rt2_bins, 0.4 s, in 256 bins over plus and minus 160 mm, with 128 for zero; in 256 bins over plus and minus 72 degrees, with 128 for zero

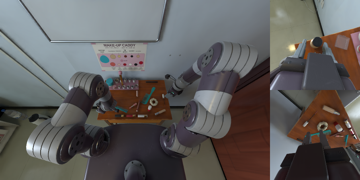R 377 -244 917, 10 17 -98, -82 58 1, 31. L 313 267 827, 26 54 -80, 91 -42 1, 57. Base. Head 0 57. Camera 11 0 1546, 54 0 -84, 0 -100 0

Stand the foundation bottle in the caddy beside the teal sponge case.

0 128 128 128 128 128 128 171 128 128 128 129 128 129 230 128 128 128 128 128
